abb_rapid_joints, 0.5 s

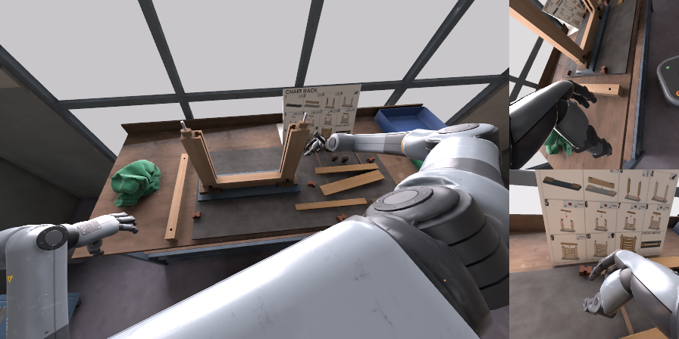R joints 26 80 -72 67 -67 7 -144, 537 -520 76, 25 39 -88, 66 -74 -14, 20, tips 17 21 123, 26 72 125, 6 43 75, -13 41 66. L joints -13 26 6 129 47 -92 -51, 407 317 175, 3 22 -97, -48 86 18, 80, tips 17 1 123, 28 -94 125, 6 -95 125, -17 -95 121. Torso joints 798. Base. Head -24 55. Camera 116 -29 742, 52 -23 -82, -41 -91 0
T_ROB_R: MoveAbsJ [26.1,80.4,-71.6,67.0,-66.9,7.2,-143.9], vmax, fine, tool0;
T_ROB_R: g_MoveTo 20.3;
T_ROB_R: Set_thumb [16.7,20.8,123.4];
T_ROB_R: Set_index [25.8,71.8,124.7];
T_ROB_R: Set_middle [5.6,43.4,74.5];
T_ROB_R: Set_ring [-13.1,40.6,66.4];
T_ROB_L: MoveAbsJ [-13.2,26.4,5.5,129.0,46.6,-91.8,-50.7], vmax, fine, tool0;
T_ROB_L: g_MoveTo 79.6;
T_ROB_L: Set_thumb [16.9,1.4,123.5];
T_ROB_L: Set_index [27.9,-94.4,125.1];
T_ROB_L: Set_middle [5.6,-95.0,124.6];
T_ROB_L: Set_ring [-16.9,-95.0,121.2];
Set_torso [797.9];
Set_base [0.0,0.0,0.0];
Set_head [-23.9,55.0];

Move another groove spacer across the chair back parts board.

T_ROB_R: MoveAbsJ [38.9,69.9,-77.7,47.0,-75.3,16.9,-144.4], vmax, fine, tool0;
T_ROB_R: g_MoveTo 20.9;
T_ROB_R: Set_thumb [16.8,20.6,123.4];
T_ROB_R: Set_index [25.4,72.4,124.6];
T_ROB_R: Set_middle [5.6,43.7,73.8];
T_ROB_R: Set_ring [-13.4,40.8,65.8];
T_ROB_L: MoveAbsJ [-13.4,26.4,5.5,129.1,46.6,-91.7,-50.8], vmax, fine, tool0;
T_ROB_L: g_MoveTo 80.1;
T_ROB_L: Set_thumb [17.0,1.4,123.4];
T_ROB_L: Set_index [28.0,-94.4,125.0];
T_ROB_L: Set_middle [5.6,-94.9,124.5];
T_ROB_L: Set_ring [-16.9,-95.2,121.2];
Set_torso [798.8];
Set_base [0.1,0.0,0.0];
